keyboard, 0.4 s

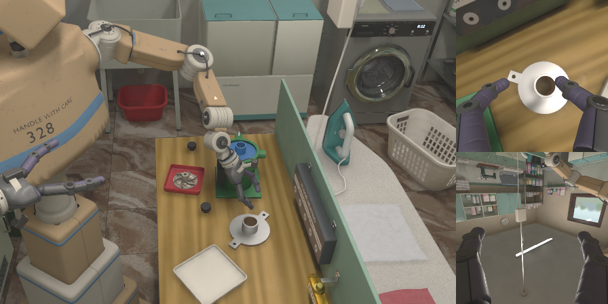R -267 607 698, 66 7 75, -75 -4 66, 126, tips 0 -74 146, 0 74 147. L 138 1093 1116, 54 82 -17, -31 0 -95, 63, tips 0 40 146, 0 -40 146. Base. Camera 1226, 3 63 78, 100 -5 0

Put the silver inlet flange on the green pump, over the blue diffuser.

L> a7 f44 s22 e4 l1
